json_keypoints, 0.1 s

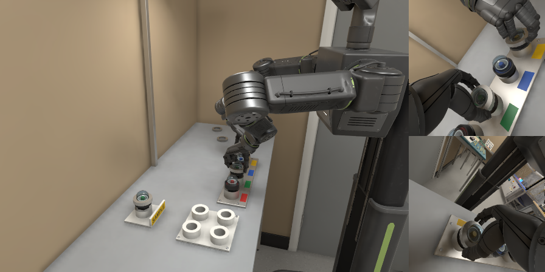R 353 -191 69, 0 0 -100, -89 45 0, 60, tips 13 3 104, 20 75 105, 5 75 105, -8 34 56, -18 33 50. L 380 -13 74, 0 0 -100, -84 54 0, 51, tips 13 -6 105, 20 -70 106, 5 -70 105, -9 -36 47, -18 -35 43. Base. Camera 376 892 547, 13 -92 -37, -99 -14 1
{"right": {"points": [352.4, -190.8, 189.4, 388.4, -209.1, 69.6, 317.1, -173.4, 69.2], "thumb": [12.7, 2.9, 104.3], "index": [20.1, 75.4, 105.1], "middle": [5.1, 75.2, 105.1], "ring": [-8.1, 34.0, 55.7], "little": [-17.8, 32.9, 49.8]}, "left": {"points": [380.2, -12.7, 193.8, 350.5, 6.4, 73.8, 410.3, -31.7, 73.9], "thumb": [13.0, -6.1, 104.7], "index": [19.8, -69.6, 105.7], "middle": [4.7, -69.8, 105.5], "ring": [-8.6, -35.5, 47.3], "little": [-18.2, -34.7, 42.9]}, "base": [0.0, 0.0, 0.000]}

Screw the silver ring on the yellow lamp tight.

{"right": {"points": [352.5, -190.5, 189.5, 388.7, -209.0, 69.7, 317.1, -173.1, 69.3], "thumb": [12.6, 3.2, 104.3], "index": [20.1, 75.6, 105.1], "middle": [5.1, 75.4, 105.1], "ring": [-8.2, 34.0, 55.0], "little": [-17.7, 32.9, 49.8]}, "left": {"points": [380.0, -12.4, 196.3, 356.5, 3.0, 76.3, 403.6, -27.3, 76.3], "thumb": [13.7, -20.9, 103.8], "index": [18.9, -61.2, 105.3], "middle": [4.8, -62.1, 104.4], "ring": [-8.6, -35.7, 47.1], "little": [-17.9, -34.8, 42.7]}, "base": [-0.1, 0.2, 0.000]}
